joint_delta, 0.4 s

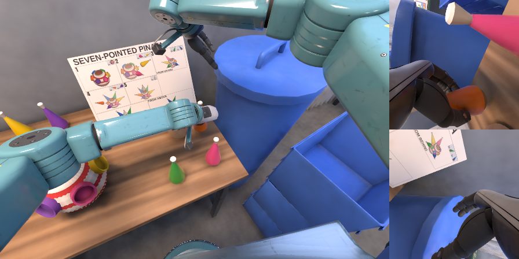R joints 108 9 -100 67 -123 99 -135, 613 -164 295, -14 -61 -78, 99 -11 -9, 88, tips 15 -5 124, 21 98 125, 4 98 125. L joints 72 2 -89 77 30 -46 3, 546 -124 88, 55 9 -83, -21 98 -3, 37, tips 15 -15 124, 21 -69 125, 4 -66 125. Torso joints 322. Base. Camera 137 -15 571, 60 -12 -79, -20 -98 0

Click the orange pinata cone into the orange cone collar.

R501503499507498499503500t500500500i500500500m500500500 L481621571675522529547485t501473494i500517496m500509497 B500500500
